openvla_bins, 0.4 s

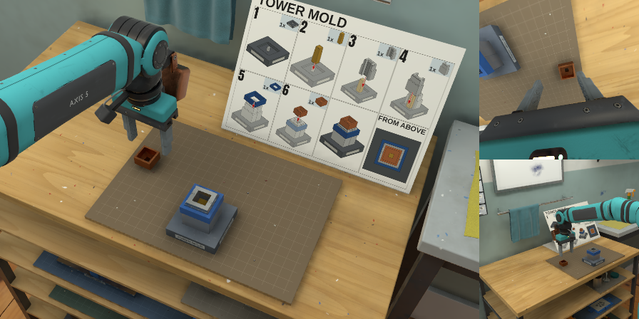R -173 -36 1055, -4 65 76, -89 -37 28, 68. Camera 1679, 4 -65 -76

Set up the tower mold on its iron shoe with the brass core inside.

122 133 145 128 128 128 157
